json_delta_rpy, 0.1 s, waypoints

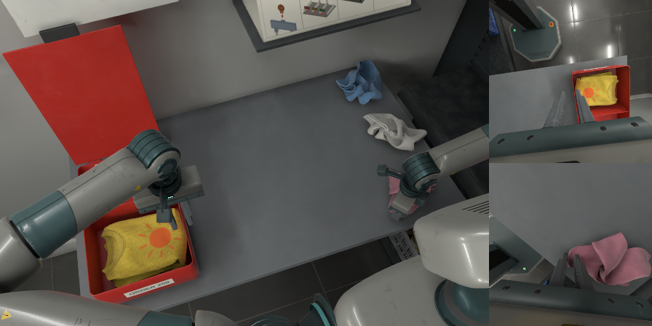R 399 -263 14, 4 -6 -100, 59 -81 7, 17. L 429 333 307, 0 0 -100, 0 100 0, 24. Base. Camera 2 270 1126, 54 -12 -83, -30 -95 -6

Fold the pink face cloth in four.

{"right": {"position": {"x": 0.0, "y": -1.2, "z": -2.1}, "rotation": {"roll": 0.5, "pitch": -0.1, "yaw": 0.3}, "grip": 0.13}, "left": {"position": {"x": 0.2, "y": -0.5, "z": 0.9}, "rotation": {"roll": 0.7, "pitch": 0.1, "yaw": 0.0}}, "base": {"forward": -0.1, "left": 0.4, "turn_left": 0.0}}
